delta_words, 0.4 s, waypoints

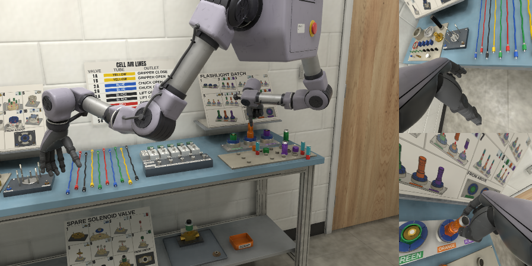R 253 419 1599, 0 100 0, 29 0 96, 10, tips 14 29 124, 22 63 125, 5 45 63, -12 43 56, -28 40 51. L -431 380 963, 32 93 -19, 78 -37 -51, 96, tips 15 12 123, 26 -105 124, 5 -106 125, -16 -106 122, -40 -102 103. Base. Camera 1402, -1 28 96, 100 3 0

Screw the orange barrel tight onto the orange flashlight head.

R left 1 near 2 cw 18 close 10t507524492i498477490m500501499r500500499l500500500 L right 0 B500500500
